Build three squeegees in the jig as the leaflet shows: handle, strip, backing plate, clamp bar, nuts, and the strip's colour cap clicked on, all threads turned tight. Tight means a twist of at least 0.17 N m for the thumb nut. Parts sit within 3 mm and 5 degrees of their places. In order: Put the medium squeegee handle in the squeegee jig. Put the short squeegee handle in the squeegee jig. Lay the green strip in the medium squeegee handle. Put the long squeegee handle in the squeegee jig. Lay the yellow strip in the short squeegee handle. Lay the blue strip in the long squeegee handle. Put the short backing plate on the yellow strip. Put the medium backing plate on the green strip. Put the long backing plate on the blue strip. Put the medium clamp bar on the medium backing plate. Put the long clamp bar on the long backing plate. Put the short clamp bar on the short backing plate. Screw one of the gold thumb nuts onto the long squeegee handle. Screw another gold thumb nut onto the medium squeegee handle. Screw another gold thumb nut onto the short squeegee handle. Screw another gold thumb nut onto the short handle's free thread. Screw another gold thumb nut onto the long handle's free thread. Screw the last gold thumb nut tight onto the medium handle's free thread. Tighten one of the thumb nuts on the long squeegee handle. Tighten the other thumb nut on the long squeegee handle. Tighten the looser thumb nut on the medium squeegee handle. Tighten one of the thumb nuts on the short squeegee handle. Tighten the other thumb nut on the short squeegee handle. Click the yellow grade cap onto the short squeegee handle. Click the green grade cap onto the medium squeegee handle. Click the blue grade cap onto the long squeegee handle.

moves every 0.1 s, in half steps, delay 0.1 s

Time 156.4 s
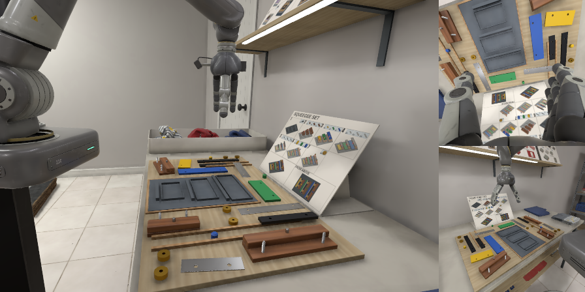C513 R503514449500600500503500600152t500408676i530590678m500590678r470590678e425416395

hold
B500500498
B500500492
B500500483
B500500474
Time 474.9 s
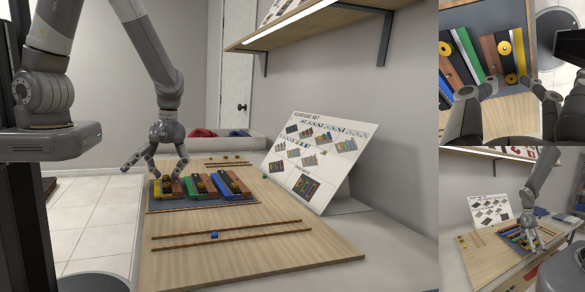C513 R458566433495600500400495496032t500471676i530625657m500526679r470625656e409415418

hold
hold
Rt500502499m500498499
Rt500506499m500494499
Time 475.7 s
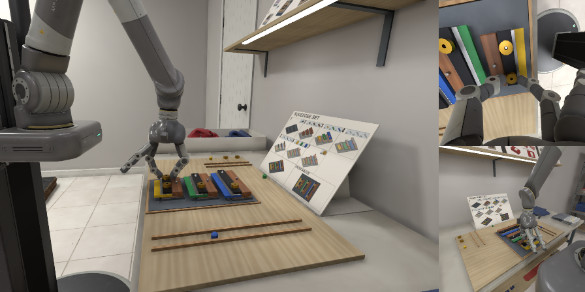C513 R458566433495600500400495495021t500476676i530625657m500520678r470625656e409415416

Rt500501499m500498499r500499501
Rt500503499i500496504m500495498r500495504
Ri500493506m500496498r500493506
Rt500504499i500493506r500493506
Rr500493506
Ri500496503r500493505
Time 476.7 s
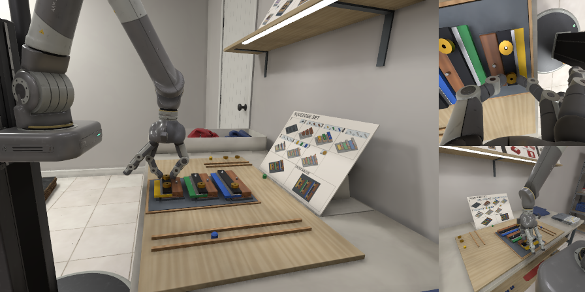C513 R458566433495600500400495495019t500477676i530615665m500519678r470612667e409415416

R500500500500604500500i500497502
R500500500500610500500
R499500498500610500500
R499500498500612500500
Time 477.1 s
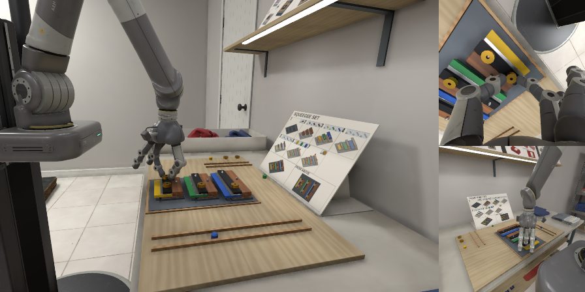C513 R458566433496600503421495561019t500477676i530612667m500519678r470611667e408414418

R500500500500610500500
R500500500500608500500
R498500501500604500500
R498500501500598500500
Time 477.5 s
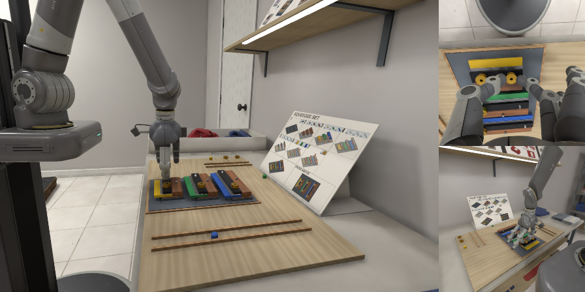C513 R458566432500600505494495600019t500477676i530611667m500519678r470611667e406413422

R500500500500596500500
R500500500500596500500
R498500501500596500500
R498500501500594500500
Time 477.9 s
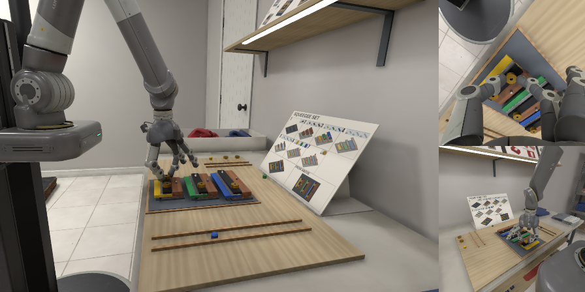C513 R458566432503600504565495576019t500477676i530611667m500519678r470611667e404413426

R498500501500594500500
R500500500500594500500
R501500502500592500500
R501500502500592500500
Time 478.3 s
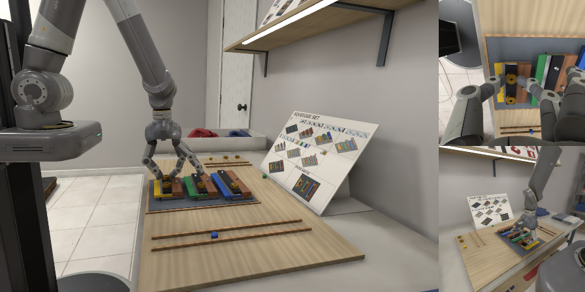C513 R458566432505600501599495513019t500477676i530611667m500520678r470611667e403412430

R500500500500594500500
R500500500500596500500
R501500502500598500500
R501500502500600500500
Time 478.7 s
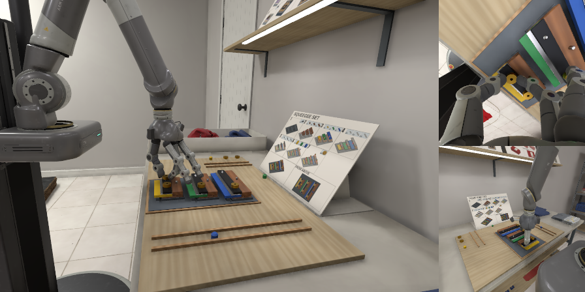C513 R458566432504600498583495444019t500477676i530611667m500520678r470611667e403413436

R500500500500604500500
R500500500500608500500e504508539
R500500500500612500500
R500500500498610501500
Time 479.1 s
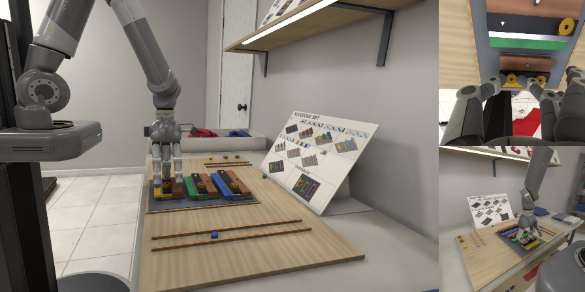C513 R458566432501600496516496401019t500477676i530611667m500520678r470611667e404414443

R500500500500610500500
R500500500500612500500
R500500500500612500500
R500500500500610500500
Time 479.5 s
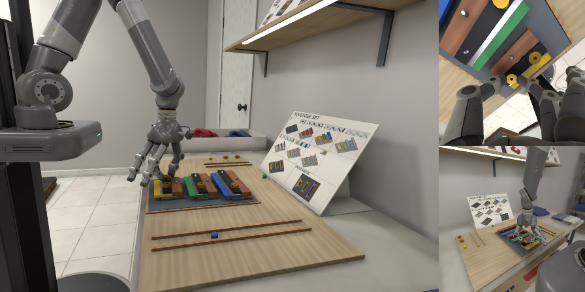C513 R458566432497600497436496424019t500477676i530611667m500520678r470611667e405416451

R500500500500610500500
R500500500500610500500
R500500500500610500500
R500500500500610500500
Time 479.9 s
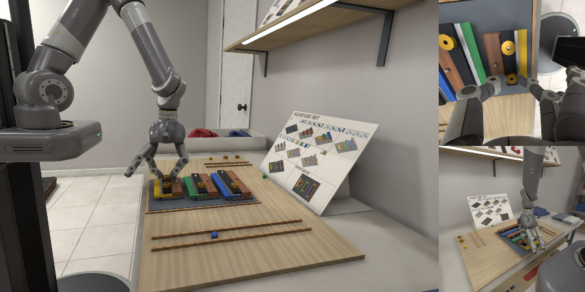C513 R458566432495600500400495499019t500477676i530611667m500520678r470611667e405420460

R500500500500594500500e501520539
R500500500500568500500
R500500500500554500500
R498500501500550500500e500534554
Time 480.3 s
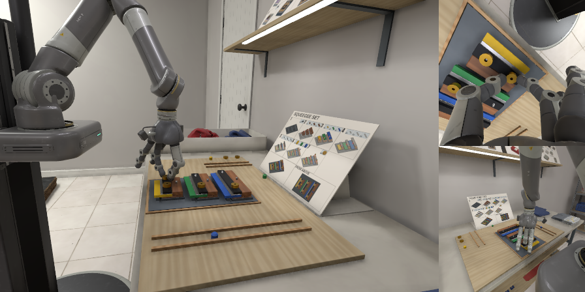C513 R458566432497600503424495565019t500477676i530611667m500520678r470611667e405424469

R498500501500542500500e499552577
R500500500500522500500
R500500500500506500500
hold
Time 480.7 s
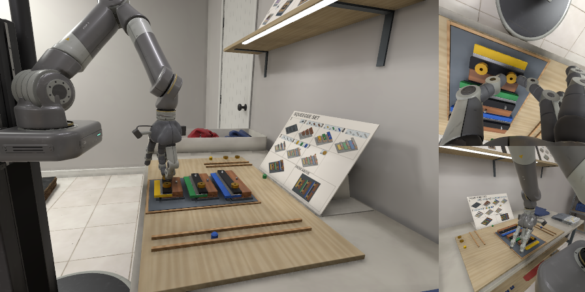C513 R458566433498600504447496585019t500477676i530611667m500519678r470611667e405432480

hold
Rt500502499m500497499
Rt500501500m500499500
Rt500499500m500501500
